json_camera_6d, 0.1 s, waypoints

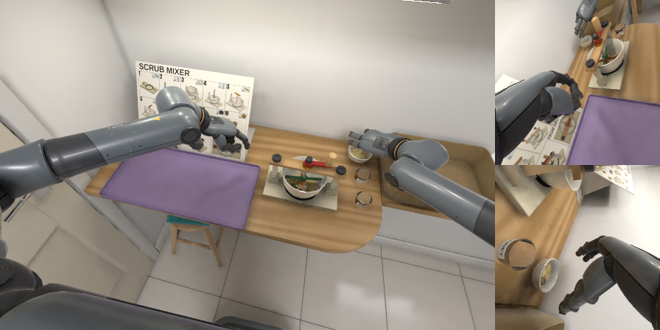R 399 -66 794, 37 -11 92, -87 -40 29, 94, tips 16 -8 123, 29 102 124, 6 102 125, -13 40 66. L -61 -38 708, 0 62 79, -85 41 -33, 0, tips 35 -78 94, 29 -110 120, 6 -41 65, -13 -37 59. Base. Head 11 53. Camera 710, 0 -61 -80
{"right": {"position": [0.399, -0.066, 0.794], "rotation": [-0.341, 0.908, 0.244, -0.866, -0.405, 0.294], "gripper": 0.094, "thumb": [0.016, -0.008, 0.123], "index": [0.029, 0.102, 0.124], "middle": [0.006, 0.102, 0.125], "ring": [-0.013, 0.040, 0.066]}, "left": {"position": [-0.061, -0.038, 0.708], "rotation": [0.523, 0.672, -0.524, -0.853, 0.409, -0.326], "gripper": 0.000, "thumb": [0.035, -0.078, 0.094], "index": [0.029, -0.110, 0.120], "middle": [0.006, -0.041, 0.065], "ring": [-0.013, -0.037, 0.059]}, "base": [0.000, 0.000, 0.000], "head": [0.200, 0.920]}

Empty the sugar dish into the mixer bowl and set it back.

{"right": {"position": [0.406, -0.081, 0.828], "rotation": [-0.370, 0.893, 0.257, -0.835, -0.441, 0.331], "gripper": 0.096, "thumb": [0.016, -0.011, 0.122], "index": [0.029, 0.104, 0.124], "middle": [0.006, 0.105, 0.124], "ring": [-0.013, 0.040, 0.066]}, "left": {"position": [-0.062, -0.038, 0.707], "rotation": [0.523, 0.672, -0.524, -0.853, 0.409, -0.326], "gripper": 0.000, "thumb": [0.036, -0.078, 0.094], "index": [0.029, -0.110, 0.120], "middle": [0.006, -0.040, 0.065], "ring": [-0.013, -0.037, 0.059]}, "base": [0.000, 0.000, 0.001], "head": [0.197, 0.919]}
